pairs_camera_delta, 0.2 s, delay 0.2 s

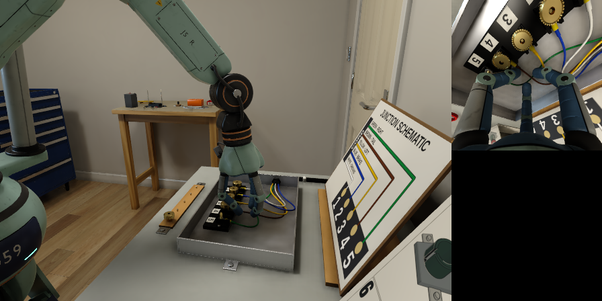R 49 125 627, 16 95 27, 99 -16 -1, 24, tips 0 -20 146, 17 10 146, -17 10 146. Base. Camera 343, -3 -95 -31

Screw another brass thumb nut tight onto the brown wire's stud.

position x=-2 y=-9 z=-8 grip=-1 thumb thumb_x=+0 thumb_y=+1 thumb_z=+0 index index_x=+0 index_y=+0 index_z=+0 middle middle_x=+0 middle_y=+0 middle_z=+0
